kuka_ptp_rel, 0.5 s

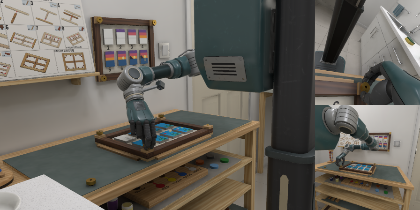R joints 71 18 -93 103 106 -73 -75, 317 93 65, 0 0 -100, -90 44 0, 18, tips 14 30 124, 24 63 125, 6 63 125, -10 42 56, -22 42 51. Torso joints 701. Base. Camera -318 698 357, 68 -71 -19, -73 -69 -4

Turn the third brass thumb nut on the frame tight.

PTP_REL {A1 -6.51, A2 11.77, A3 2.41, A4 18.08, A5 -35.17, A6 17.64, A7 61.48}
GRIP(2.6)
SET_thumb({thumb_x 1.1, thumb_y 0.9, thumb_z -0.6})
SET_ring({ring_x -0.3, ring_y 1.2, ring_z -0.6})
SET_torso({t1 -1.1})
